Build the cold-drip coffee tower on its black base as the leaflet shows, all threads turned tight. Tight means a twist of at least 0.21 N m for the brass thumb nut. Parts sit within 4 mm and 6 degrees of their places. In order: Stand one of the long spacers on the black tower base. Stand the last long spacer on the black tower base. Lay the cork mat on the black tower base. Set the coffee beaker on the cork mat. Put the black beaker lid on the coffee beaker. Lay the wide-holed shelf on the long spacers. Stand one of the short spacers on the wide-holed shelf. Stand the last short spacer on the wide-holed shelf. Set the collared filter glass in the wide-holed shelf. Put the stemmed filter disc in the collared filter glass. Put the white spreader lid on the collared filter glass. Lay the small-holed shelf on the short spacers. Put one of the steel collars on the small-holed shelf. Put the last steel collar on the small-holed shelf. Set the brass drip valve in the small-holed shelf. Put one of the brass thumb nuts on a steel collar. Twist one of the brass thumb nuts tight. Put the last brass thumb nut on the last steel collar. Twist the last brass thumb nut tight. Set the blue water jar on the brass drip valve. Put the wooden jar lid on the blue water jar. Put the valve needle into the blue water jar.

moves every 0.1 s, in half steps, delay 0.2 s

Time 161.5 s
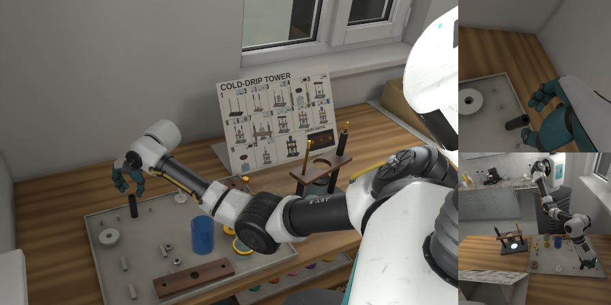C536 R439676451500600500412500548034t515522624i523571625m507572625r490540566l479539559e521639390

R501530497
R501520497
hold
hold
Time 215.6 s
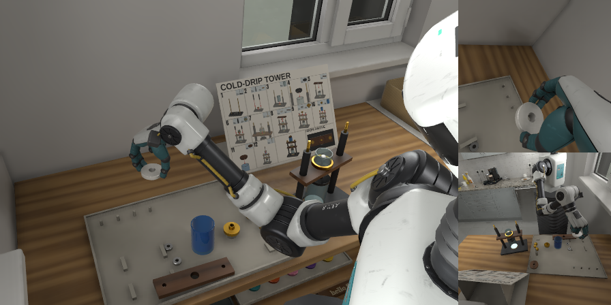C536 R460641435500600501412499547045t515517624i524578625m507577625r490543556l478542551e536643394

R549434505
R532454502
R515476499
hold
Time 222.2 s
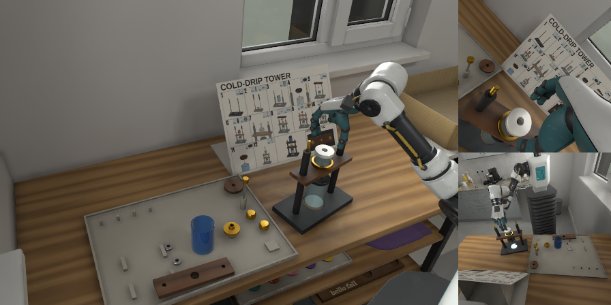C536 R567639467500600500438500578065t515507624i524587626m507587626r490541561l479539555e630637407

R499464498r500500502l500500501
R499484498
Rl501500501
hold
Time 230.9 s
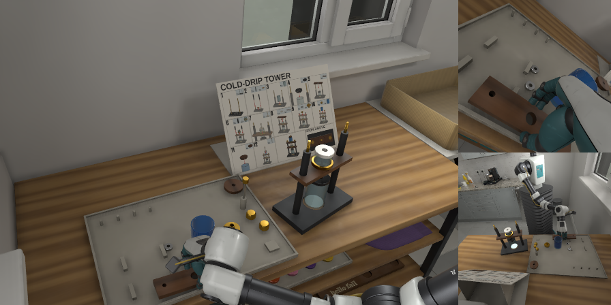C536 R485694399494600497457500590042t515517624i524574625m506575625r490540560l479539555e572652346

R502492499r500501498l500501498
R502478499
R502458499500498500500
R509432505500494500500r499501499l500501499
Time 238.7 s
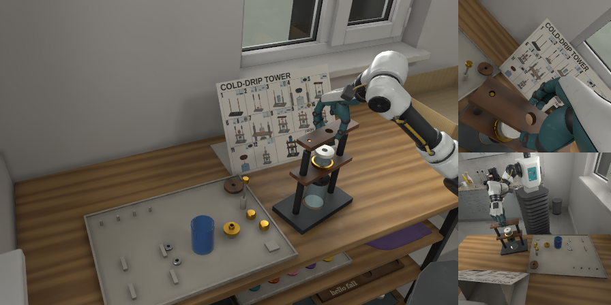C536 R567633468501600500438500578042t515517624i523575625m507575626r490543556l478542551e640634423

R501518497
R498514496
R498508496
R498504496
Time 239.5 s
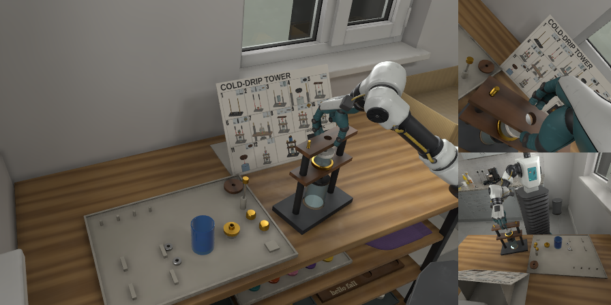C536 R567638467500600501438499578042t515517624i523575625m507575626r490543556l478542551e642636421

R499494498t500499500i500501500m500501500
R499492498t500497500i500503500m500503500
R498484496t500496500i500505500m500505500
R498474496t500492500i500509500m500510500r500500503l501498503
R498458496t500494500i500507500m500507500r500499504l501497505
R499446498t500497500i500503500r500498507l500499503
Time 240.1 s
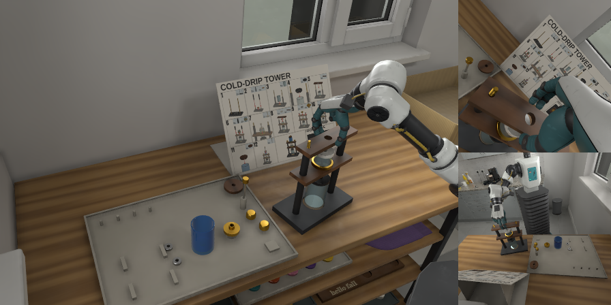C536 R567638468501600501438499578049t515514624i524578625m506578626r490543556l478542551e642636421

R497444499r500499504l500499505
R497450499498500501500t500501500r500501503
R498468496m500499499r500500502l501499504
Rr500500502
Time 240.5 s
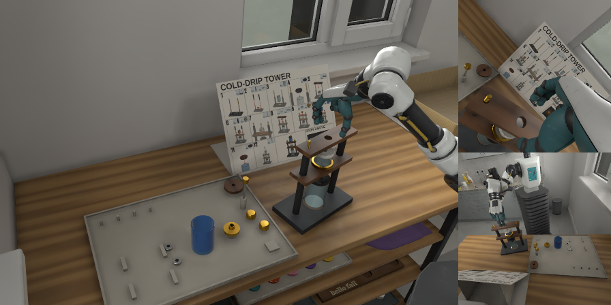C536 R567630467500600501438499578061t515508624i524584625m507585626r490541562l478540555e639632425

hold
Rr500499501
Rr500499501
Ri500501500
Rt500495501i498507501m499489497
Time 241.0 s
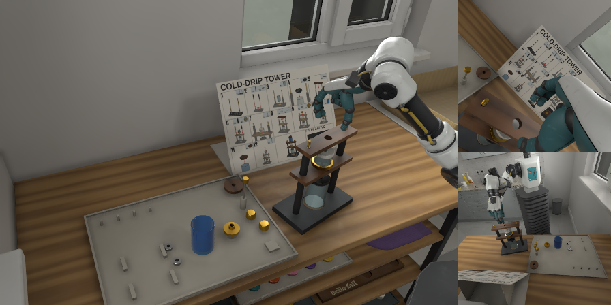C536 R567625467500600500438500578060t515509624i524584625m506584625r490540565l479539559e638630426

Rt500487501i495514501m498468479
Rt500482499i494517499m499463461
Rt501485497i494513497m501476458
Rm501491473
Rt500496499m501499490
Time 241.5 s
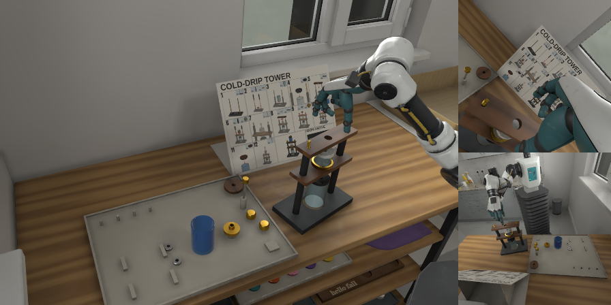C536 R567625467500600500438500578063t515499626i520596626m504559611r490540565l479539560e638630426

Rm501500496
Rm500500498
hold
B501501503
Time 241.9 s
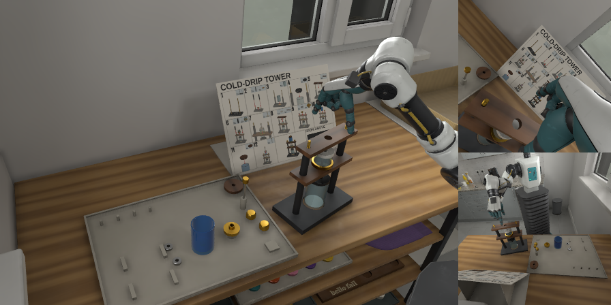C536 R567625467500600500438500578070t515487623i516602625m506544576r490540565l479539560e638630426

B506507514
B513515530
B520522546
R483498497 B525529558
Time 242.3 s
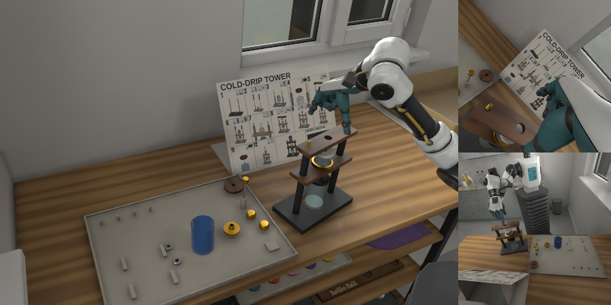C536 R562625466499600500436499577070t515488623i516602625m506544575r490540565l479539560e635630426

B528533566
B529535569
B528533566
B526530560
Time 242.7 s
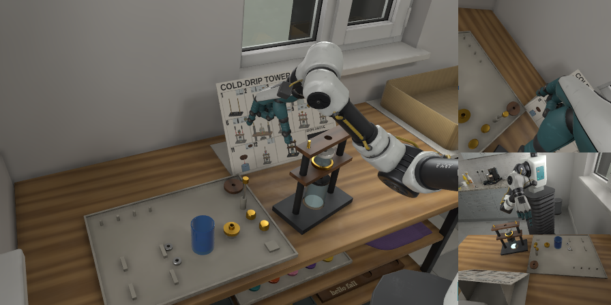C536 R525625453500600500425500566070t515488623i516602625m506544575r490540565l479539560e601631425

B521524549
B514517535
B507508517
hold
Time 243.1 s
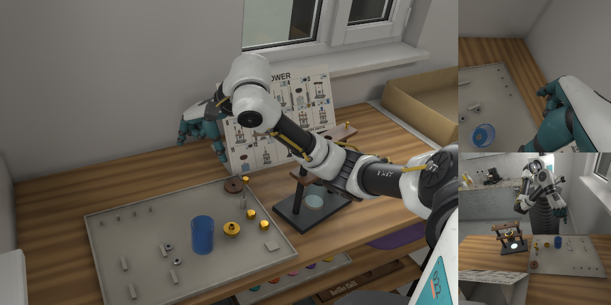C536 R486625431500600501414500552070t515488623i516602625m506544575r490540565l479539560e569630418

hold
hold
hold
hold
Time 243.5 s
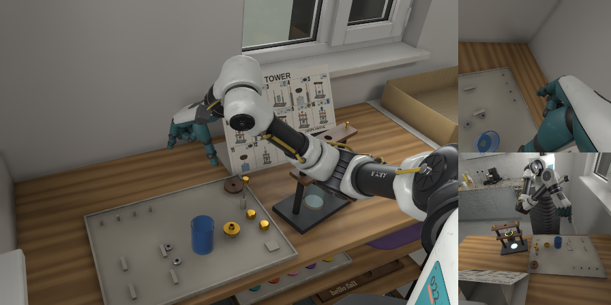C536 R482625428500600500413500549070t515488623i516602625m506544575r490540565l479539560e564629417

hold
hold
hold
hold
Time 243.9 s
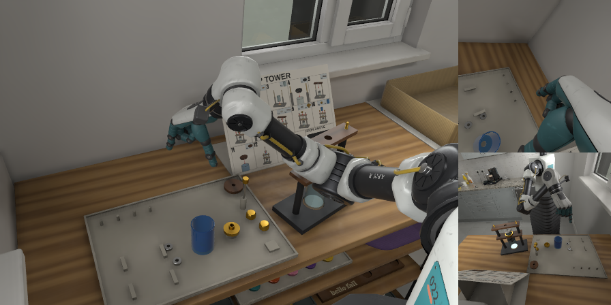C536 R481625427500600500413500549070t515488623i516602625m506544575r490540565l479539560e562631416

hold
R497512493500496500500t500502501i499498501
R494530487500490500500t500512501i499488500
R492552484500486500500
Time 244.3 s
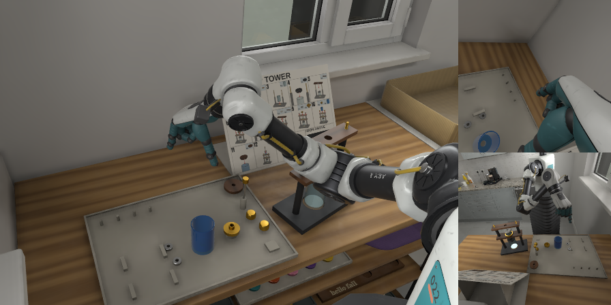C536 R481625428500600500413500549070t515488623i516602625m506544575r490540565l479539560e563630416

R491562480500482500500t500512500i500490495
R489574477500478500500t500509496i501488484
R486580476500476500500t500511490i501489484
R486582476500478500500t501512483i501491488
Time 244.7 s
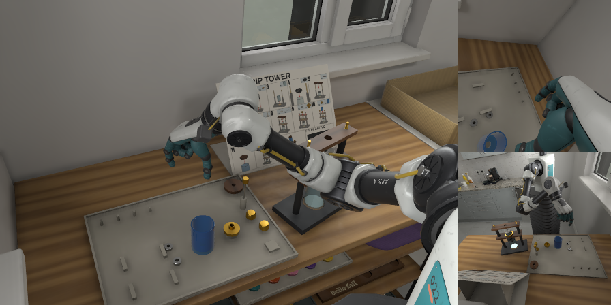C536 R480636425500600500408500540048t515502624i515587622m506544575r490540565l479539560e566634414

R486582476500478500500t501510486i501491496
R488582475501476502500t501510492i501497499
R488584475501476502500t501509498i501495500
R488586475500476500500t500502499i501495499m500500499
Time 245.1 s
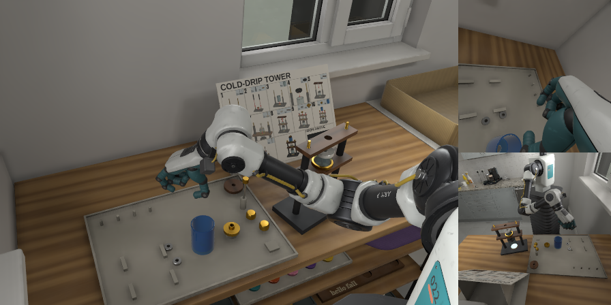C536 R477653421500600500403500525026t516517608i517573608m506544575r490540565l479539560e570642407

R487584477500476500500i500497500
R487582477500476500500t500501500
R488582479501476502500
R491582480501478502500t500501500i500499500
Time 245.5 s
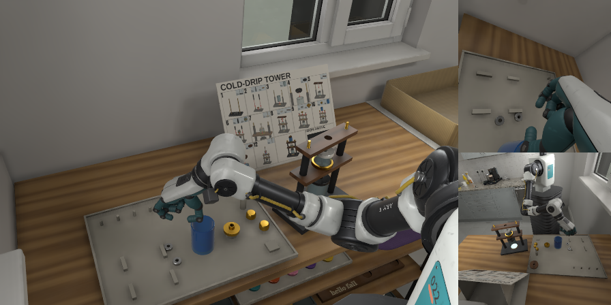C536 R475670416500600500400500508020t516521606i517569607m506544574r490540565l479539560e571649399

R492580484500478500500t500501500i500501500m500500501
R495572489500484500500
R497560493501490502500i500501500
R500546496
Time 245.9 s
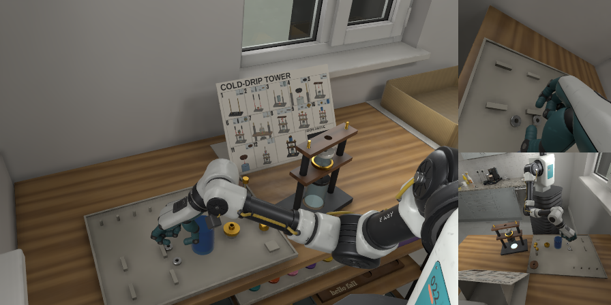C536 R473686413501600500400501493018t517523607i517569608m506544574r490540565l479539560e570653392

R501534497500498500500
R502516499
hold
R501498497
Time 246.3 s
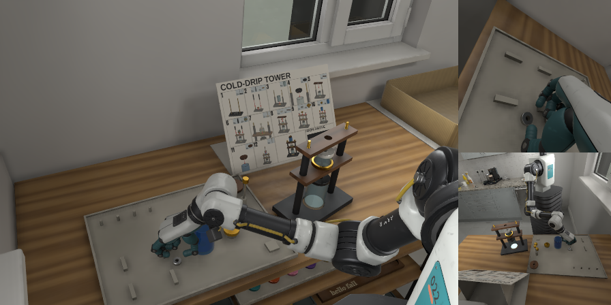C536 R472695413500600500401500490017t517524607i517570608m506544575r490540565l479539560e570655388

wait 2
R499498498
R499502498
R499506498
R499508498
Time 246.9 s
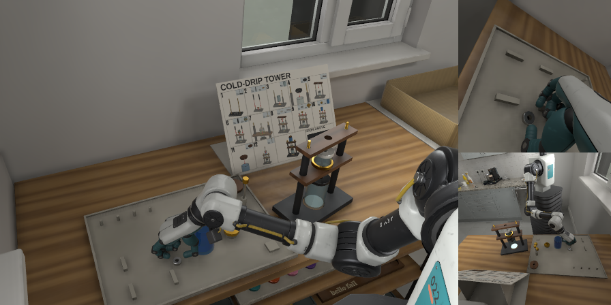C536 R472696413500600500401500490017t517524607i517570608m506544575r490540565l479539560e570655388

R499508498
R499506498
R501506497
R501506497
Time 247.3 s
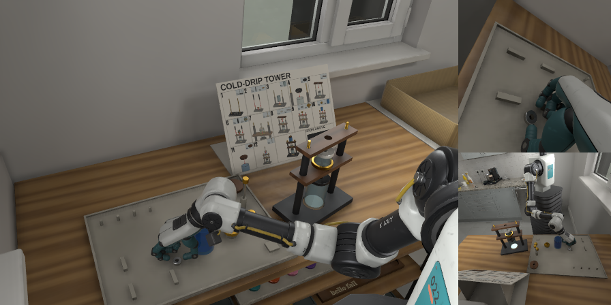C536 R472698413500600500401500490017t517524607i517570608m506544575r490540565l479539560e570655387

R501508497
R502506499
R502504499
hold
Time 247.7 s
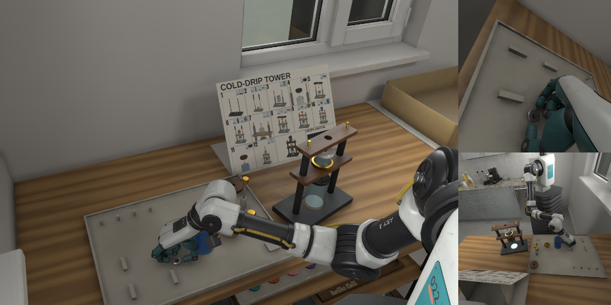C536 R472700413500600500401500490017t517524607i517570608m506544575r490540565l479539560e569656387

hold
Rt501506500i501494501
Rt501512500i501489501
Rt501509500i501494500
Rt500501499i500500499m500500499l500500499
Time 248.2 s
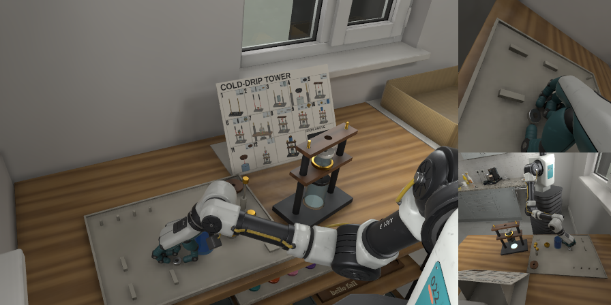C536 R472701413500600500401500490016t517525607i517569608m506544575r490540565l479539560e570656387

Rt500501497i500498497m500500497r500500497l500500498
Rt500502497i500496497l501500497
Rm500500497r500500497
Rt501505499i501495499m500500497r500500497l501501497
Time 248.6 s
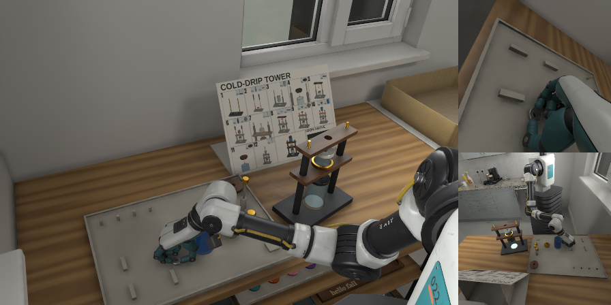C536 R472701413500600500401500490008t517531606i518564607m506544573r490540565l479539559e570656387

R499496498m500500497
Rm500500497r500500497l500500498
Rt500505498i501494498m500500497r500501497l500500498
Rm500500497l500500498
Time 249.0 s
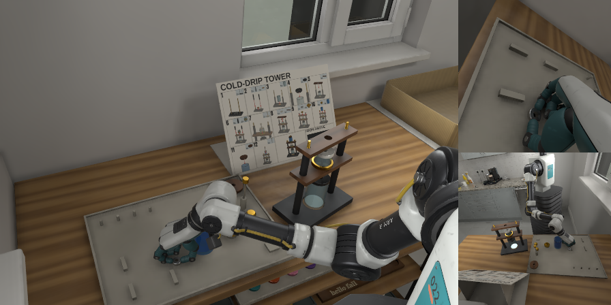C536 R472701413500600500401500490007t518532606i518563607m506544569r490540561l479540555e570656387

R501488497
R501470497t500506498m500500497r500501498l500501498
R502442499500504500500
R504416505500510500500
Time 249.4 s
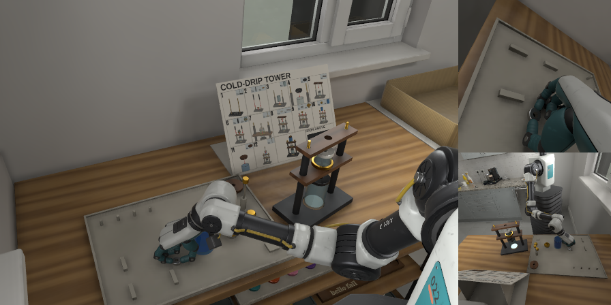C536 R472701413500600500401500490007t518531606i518563607m506544566r490541558l479540553e570656387

R508396512500518500500m500501499r499501499l500501499
R512384516500522500500
R515380522500524500500
R516380524500524500500
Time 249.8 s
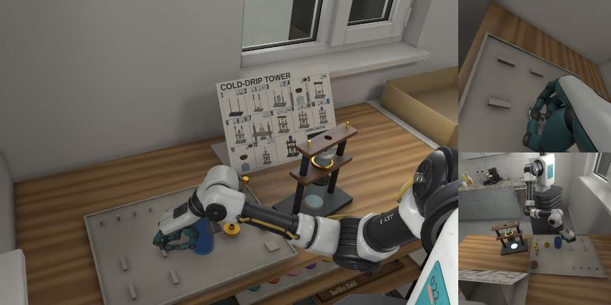C536 R473686414500600500400500496007t518532606i518563608m506544563r490542556l478541551e571653391

R517380525500524500500
R518380525500524500500
R518382525499524498500
R517380525499524498500
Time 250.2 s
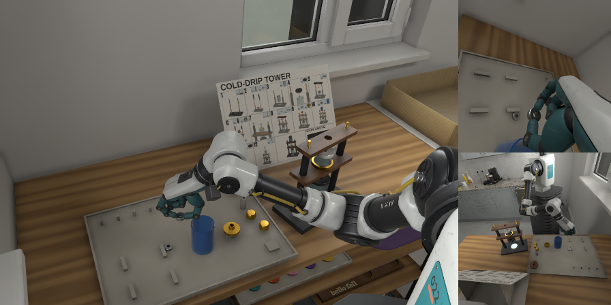C536 R476664419499600500401499513007t518532606i518563608m506545563r490542556l478541551e573646403

R517384525500524500500
R516388524500522500500
R514402520500520500500
R511420515500516500500
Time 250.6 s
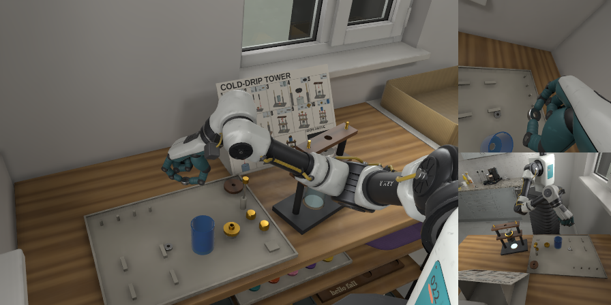C536 R479641424500600500404500529007t518532606i518563608m506545563r490542556l478541551e572633416

R509444509500510500500
hold
hold
hold
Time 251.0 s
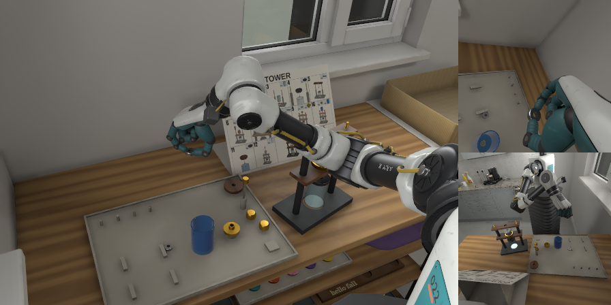C536 R482625428499600500408499539007t518532606i518563608m506545563r490542556l478541551e570624422

hold
R498496496
B499498497
B497494488
B493487474
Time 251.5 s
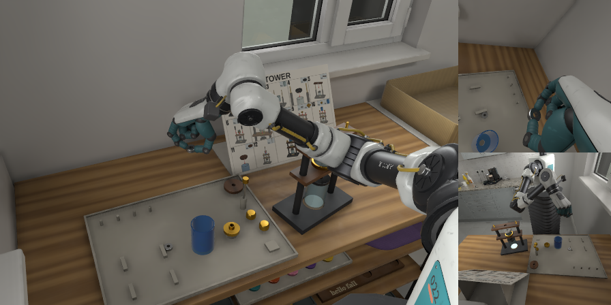C536 R482625428500600500408500539007t518532606i518563608m506545563r490542556l478541551e570623423

R505496502500502500500 B488480461
B484474450
R507496501 B481469441
B480467435
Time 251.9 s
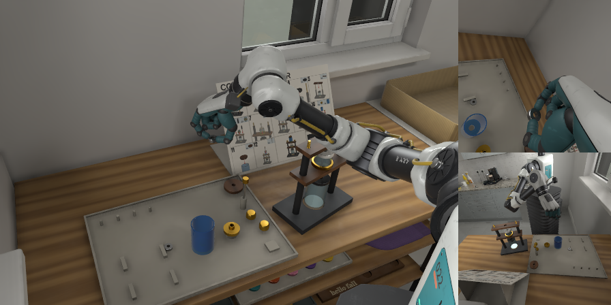C536 R497625441500600500412500548007t518532606i518563608m506545563r490542556l478541551e583623427

B479466432
B479467433
B480468437
B482470442
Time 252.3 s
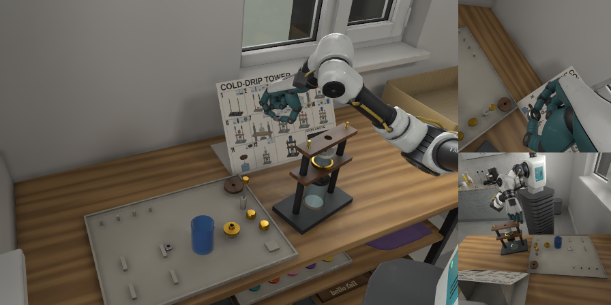C536 R538625465500600500423500564007t518532606i518563608m506545563r490542556l478541551e616623434

B485475451
B489481462
B493487475
hold
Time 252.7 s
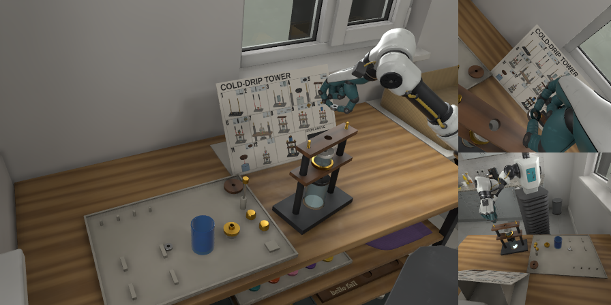C536 R574625478499600500435500576007t518532606i518563608m506545563r490542556l478541551e647624435

hold
hold
hold
hold
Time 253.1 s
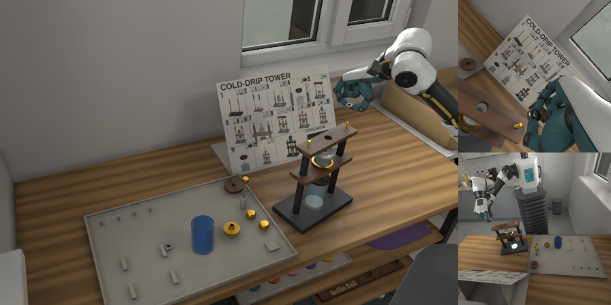C536 R580624480500600500437500578007t518532606i518563608m506545563r490542556l478541551e655624435

hold
hold
hold
Rt500505499i501493497r500501500
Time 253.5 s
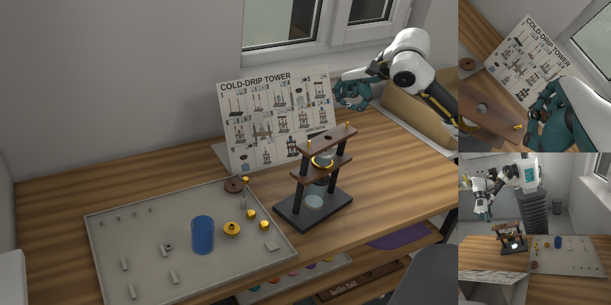C536 R580625480500600500437500578007t518532606i518563608m506545563r490542556l478541551e655624435

hold
hold
R506518495
R514538493500502500500
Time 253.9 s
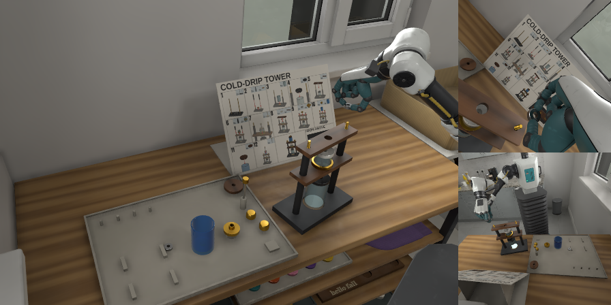C536 R580625480500600500437500578007t518531606i518562608m506545563r490543556l478541551e655624435

R514546491
R506538493
R498522496
hold
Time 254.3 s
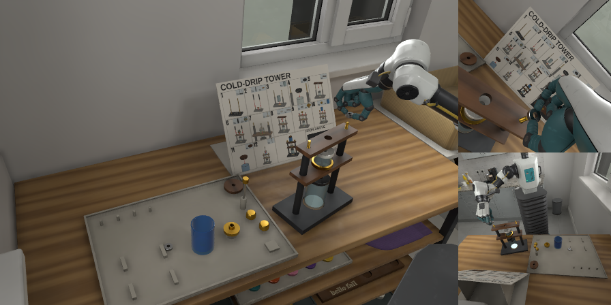C536 R583632479500600500438500578007t517531607i518562608m506545563r490543556l478541551e664620433

hold
hold
hold
R497500499
R496504500
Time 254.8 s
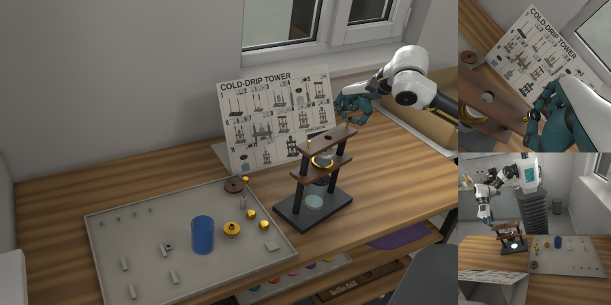C536 R582634479500600500438500578007t517531607i518562608m506545563r490543556l478541551e666620432

R496508500
R497508499
R497508499
R497508499
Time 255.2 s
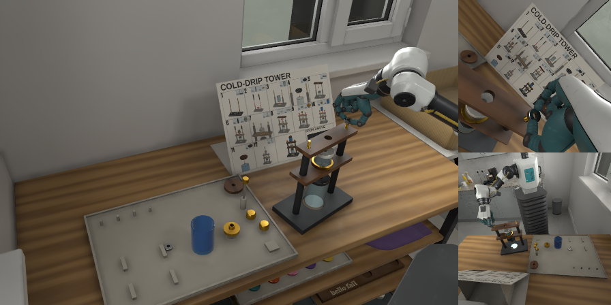C536 R582635480500600500438500578007t517531607i518562608m506545563r490543556l478541551e665622432

R496508497
R498508496
R498508496
R497508499
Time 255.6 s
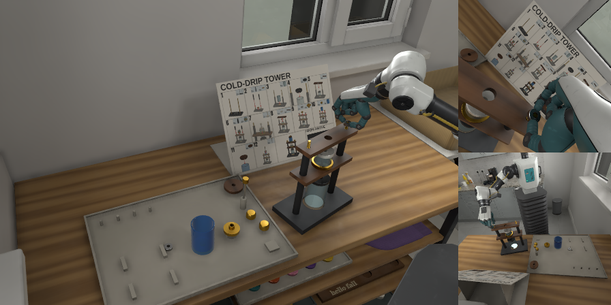C536 R582638480500600500438500578007t517531607i518562608m506545563r490543556l478541551e665623431

R497510499
R497510499
R498508496
hold
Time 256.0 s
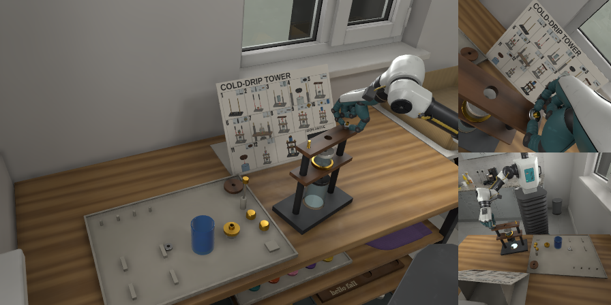C536 R582640480500600500438500578007t517531607i518562608m506545563r490543556l478541551e665625430

hold
R497496499
hold
hold
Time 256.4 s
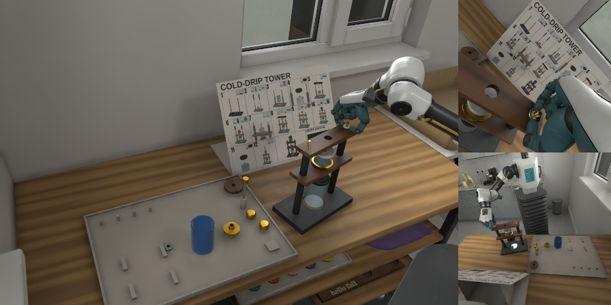C536 R582641480500600500438500578007t517531606i518562607m506545563r490543556l478541551e665625429

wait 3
Rt500503499i501497499
R499496498t500500499i500499500
R499494498t500498500i500502500
R499492498t500495501i499504499
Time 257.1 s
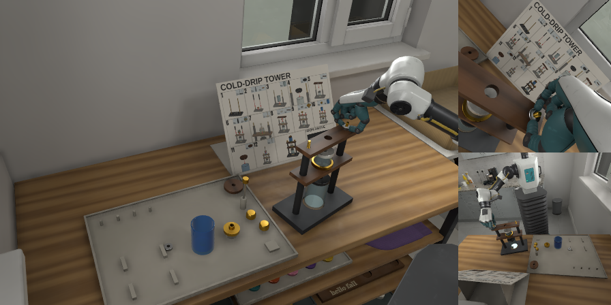C536 R582640480500600500438500578007t517531607i518562608m506545563r490543556l478541551e665625430

R496484497t499493501i499508499m500499503r500499502l500499501
R496470497t499494501m500500506r500500504l501498505
R496452497t500497499m500500506r500499505l500499504
R497440499i500501501m500500506r500499503l500499503
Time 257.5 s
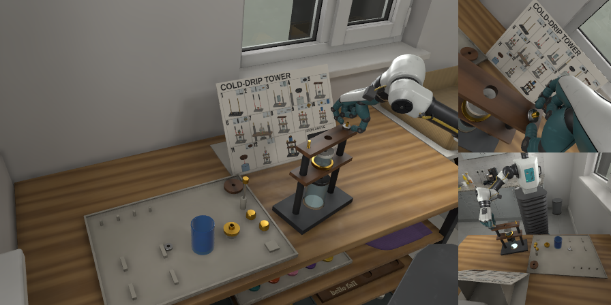C536 R582639480500600500438500578016t517525607i517569607m506544565r490543557l478541551e665624430

R496436497t500500499m500499505r500497504l501499504
R496444497m500499504
R498464496r500499503l501500503
R499484498r500500502
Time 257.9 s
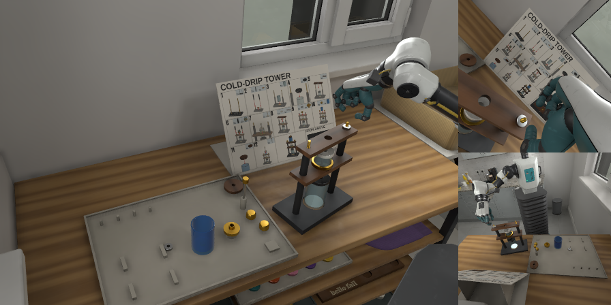C536 R582628480500600500438500578019t517523606i517571608m506543572r490540563l479539557e664619434

Rl500500501
Rr500500501l500500501
hold
hold
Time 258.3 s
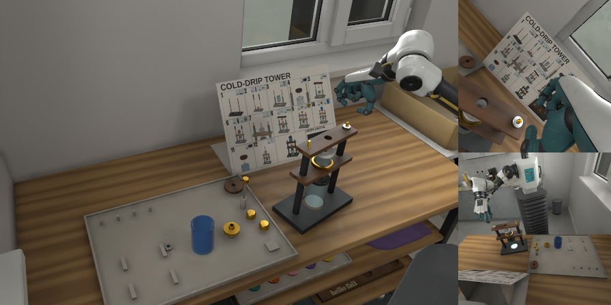C536 R583625480500600500438500578019t517523606i517571608m506543574r490540565l479539559e663617435

hold
R495498498
hold
hold
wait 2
